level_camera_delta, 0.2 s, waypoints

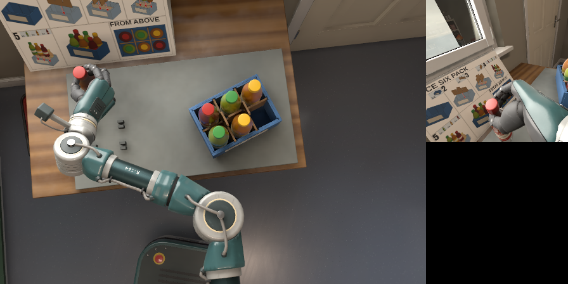R -308 942 257, -49 61 62, 79 0 62, 21, tips 14 28 124, 24 64 125, 6 63 125, -10 40 60, -21 40 54. Base. Camera 1155, 0 99 11, 100 0 0

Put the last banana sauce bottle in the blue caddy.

R527454496500500500485t503519495i499490497m500491497r500501498l500501499 B500500500
